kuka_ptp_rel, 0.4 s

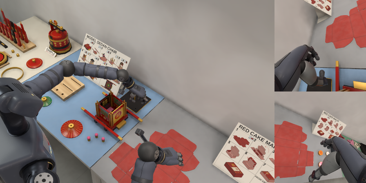R joints 74 59 -45 111 66 -95 40, 540 -300 372, 0 0 -100, 100 0 0, 96, tips 15 -12 123, 21 106 124, 4 106 125, -13 107 122, -28 104 102. L joints 78 39 -83 72 85 -49 -6, 678 188 171, 1 0 -100, -79 62 -1, 20, tips 17 -21 106, 17 -70 107, 6 -43 74, -10 -40 66, -21 -39 59. Torso joints 741. Camera 160 -680 1353, 34 59 -73, 89 -45 6

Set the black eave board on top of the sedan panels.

R: PTP_REL {A1 0.04, A2 -0.03, A3 0.00, A4 0.00, A5 0.01, A6 -0.05, A7 0.01}
L: PTP_REL {A1 -0.42, A2 1.84, A3 -0.48, A4 -3.90, A5 -7.54, A6 1.14, A7 13.83}
L: GRIP(18.8)
L: SET_thumb({thumb_x 0.1, thumb_y -1.4, thumb_z 0.2})
L: SET_index({index_x 0.2, index_y 0.6, index_z 0.3})
L: SET_middle({middle_x 0.4, middle_y -0.5, middle_z 0.3})
L: SET_little({little_x -0.3, little_y 1.3, little_z -0.1})
